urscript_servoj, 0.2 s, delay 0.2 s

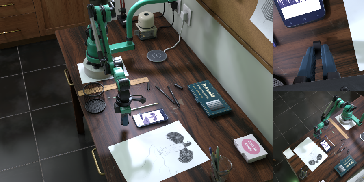R joints 1 41 134 0 90 94, 376 -7 37, 0 0 -100, 100 -9 0, 10. Camera 1250 -278 998, -70 26 -66, 34 94 0
servoj([0.0205, 0.7219, 2.3346, 0.0020, 1.5712, 1.6385])
rq_move(222)

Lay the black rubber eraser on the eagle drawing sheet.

servoj([0.0205, 0.6439, 2.2432, 0.0020, 1.5711, 1.6385])
rq_move(255)
